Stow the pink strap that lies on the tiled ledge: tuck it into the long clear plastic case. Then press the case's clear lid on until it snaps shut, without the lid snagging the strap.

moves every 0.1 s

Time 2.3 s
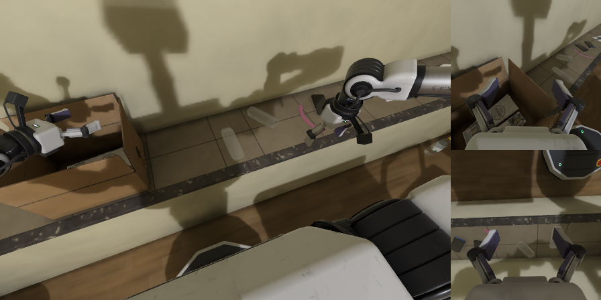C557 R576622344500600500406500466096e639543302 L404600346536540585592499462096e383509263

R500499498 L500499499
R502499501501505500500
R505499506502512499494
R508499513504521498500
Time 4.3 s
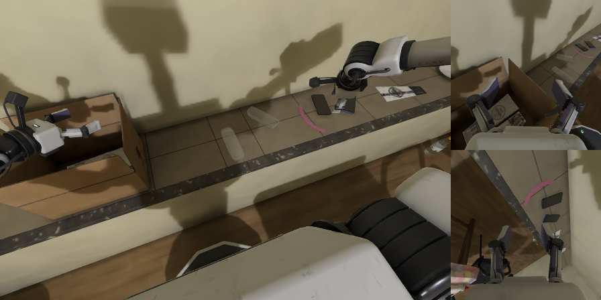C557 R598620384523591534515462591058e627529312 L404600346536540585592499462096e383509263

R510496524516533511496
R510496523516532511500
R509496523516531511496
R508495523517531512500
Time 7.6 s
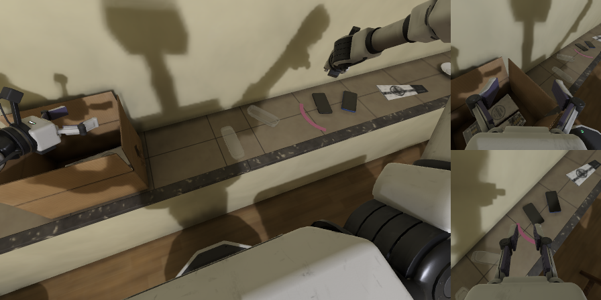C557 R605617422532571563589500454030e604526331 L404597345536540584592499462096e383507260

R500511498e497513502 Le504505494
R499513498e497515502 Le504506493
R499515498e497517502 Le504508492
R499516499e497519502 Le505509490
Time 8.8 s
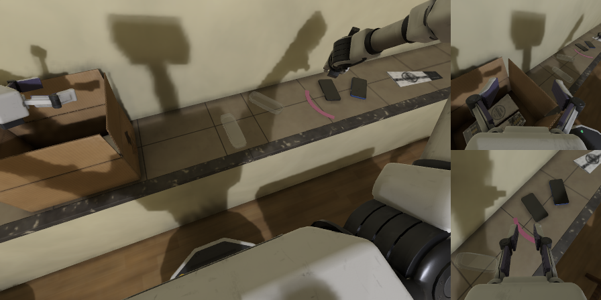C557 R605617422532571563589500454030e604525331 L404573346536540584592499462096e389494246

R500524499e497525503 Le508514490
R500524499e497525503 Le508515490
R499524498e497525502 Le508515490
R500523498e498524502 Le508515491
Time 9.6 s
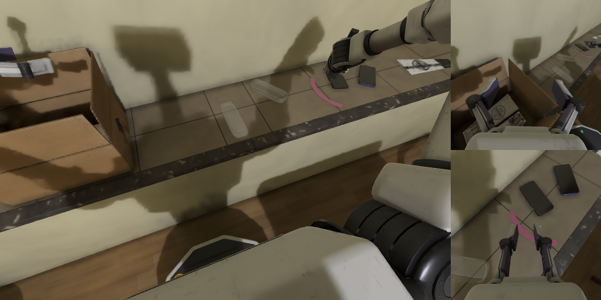C557 R605618422532571563589500454030e604527332 L404556346536540584592499462096e396488237

R500518499e498522500 Le508517493
R500517499e499522500 Le508517493
R500516499e499520500 Le507517495
R499514499e499517501 Le506514496
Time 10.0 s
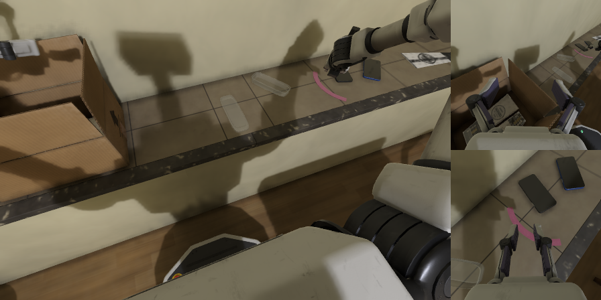C557 R605617422532571563589500454030e604525331 L404546346536540584592499462096e399484233

R500512499e498514501 L499500499e504512498
R500510499e498512502 Le503510499
R500509499e498511502 Le503508500
R499507499e498509502
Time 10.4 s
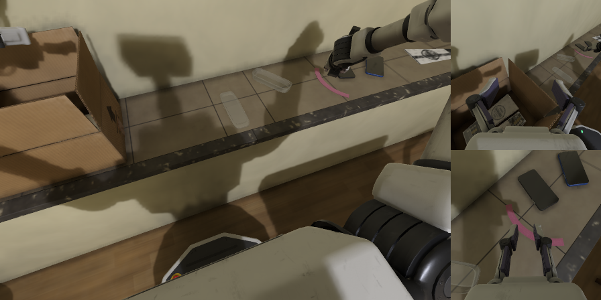C557 R605617422532571563589500454030e604526331 L404542346536540584592499462096e401484231

R499505499
R500503499
hold
hold
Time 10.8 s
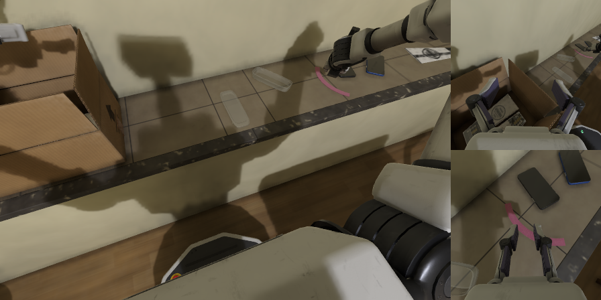C557 R605617423532571563589500454030e604526331 L404541346536540584592499462096e401484231

hold
R501511502
R502523506
R502529507
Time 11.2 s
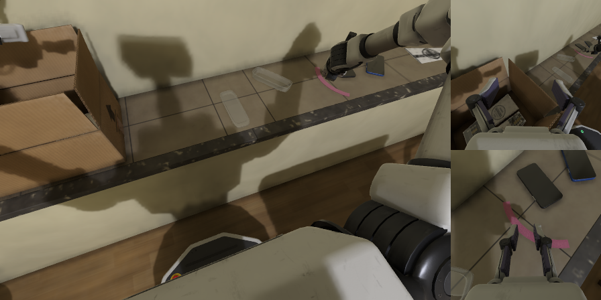C557 R606623424532571562589500454030e602529334 L404541346536540585592499462096e401484231

R502524506
R501513503
R500504500
hold
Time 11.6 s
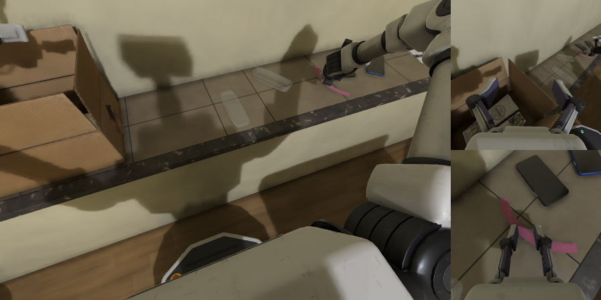C557 R606629426532571563589500454030e599533338 L404541346536540584592499462096e401484231

hold
hold
R500500500
R500502499
R500503499
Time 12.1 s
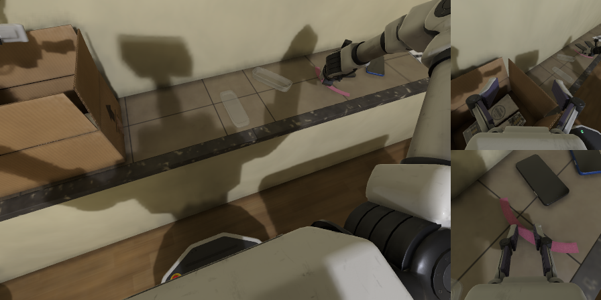C557 R606629426532571563589500454030e599533338 L404541346536540585592499462096e401484231

R500503499
R500503499
R499504499
R499504499
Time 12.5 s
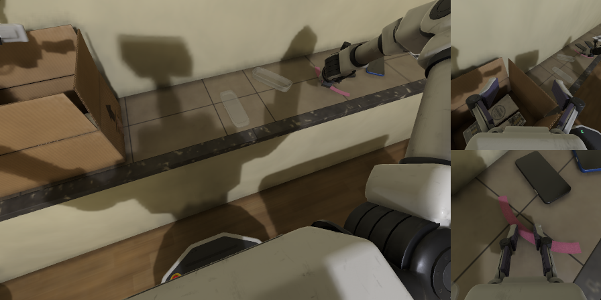C557 R606631426532571563589500454030e598534339 L404541346536540585592499462096e401484231

R500504499
R500499499
hold
hold
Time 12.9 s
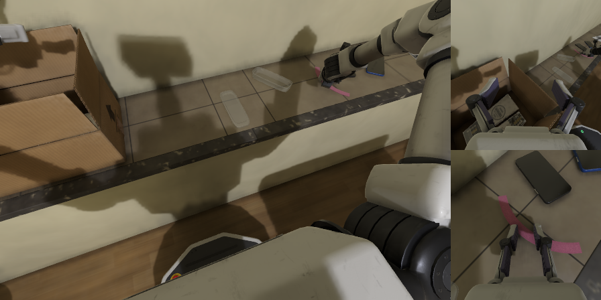C557 R606631426532571563589500454030e598535339 L404541346536540585592499462096e401484231

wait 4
R500500499500500500470
hold
hold
hold
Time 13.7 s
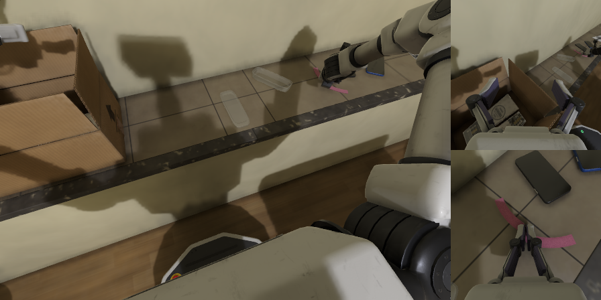C557 R606631426532571563589500454002e598535339 L404541346536540585592499462096e401484231

R500498499
R499493498
R498485497
R497471495
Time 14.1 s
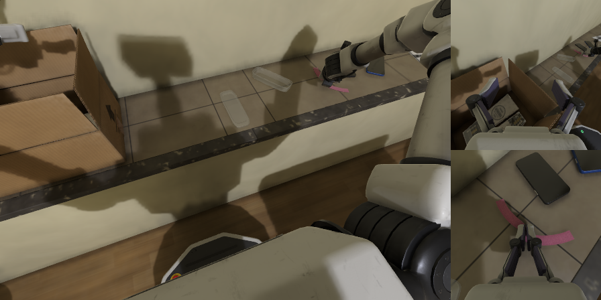C558 R606629425532571563589500454002e599533338 L404541346536540584592499462096e401484231

R497459493
R497453491
R496452491
R496458493
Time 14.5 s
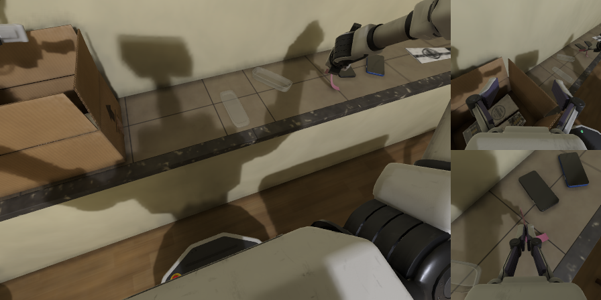C557 R604612422532571563589500454002e605524330 L404541346536540584592499462096e401484231

R497468495
R499481497
hold
hold
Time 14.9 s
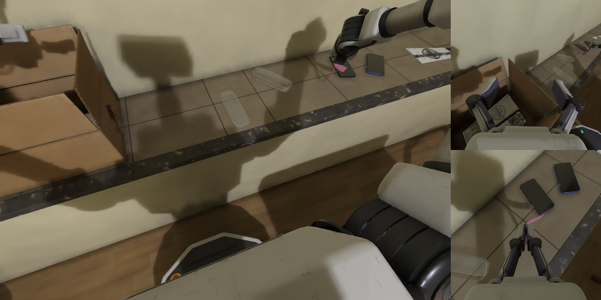C557 R604604421532571563589500454002e606520326 L404541346536540584592499462096e401484231

hold
hold
hold
hold
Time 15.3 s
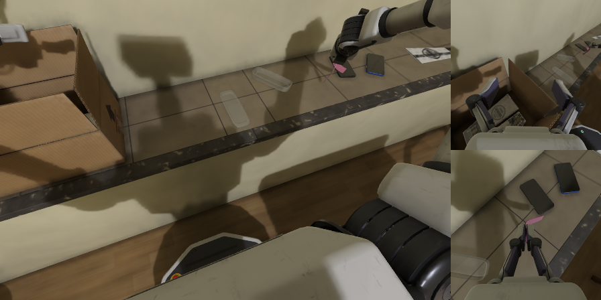C557 R604604421532571563589500454002e606520326 L404541346536540584592499462096e401484231

hold
hold
hold
hold
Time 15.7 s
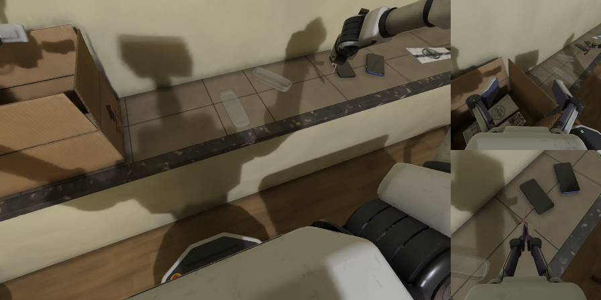C557 R604604421532571563589500454002e606520326 L404541346536540584592499462096e401484231

hold
hold
hold
hold
